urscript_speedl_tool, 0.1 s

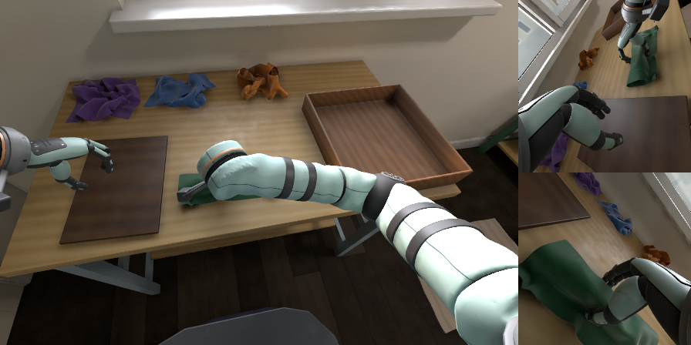R -65 471 283, 1 100 0, -22 0 98, 43, tips 13 11 104, 18 66 105, 4 67 105. L -286 376 225, 0 100 0, -57 0 -82, 36, tips 13 -15 105, 18 -63 105, 3 -64 105. Base. Camera 488, 4 84 54, 100 -5 0

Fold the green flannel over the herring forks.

speedl(in_tool([0.000, -0.001, -0.017, 0.00, 0.00, 0.00]), a=5) # right
rq_move(220) # right
set_thumb([0.000, 0.000, 0.000]) # right
set_index([0.000, 0.000, 0.000]) # right
set_middle([0.000, 0.000, 0.000]) # right
speedl(in_tool([0.000, 0.000, 0.000, 0.00, 0.00, 0.00]), a=5) # left
rq_move(143) # left
set_thumb([0.000, 0.000, 0.000]) # left
set_index([0.000, 0.000, 0.000]) # left
set_middle([0.000, 0.000, 0.000]) # left
set_base([0.000, 0.000, 0.00])
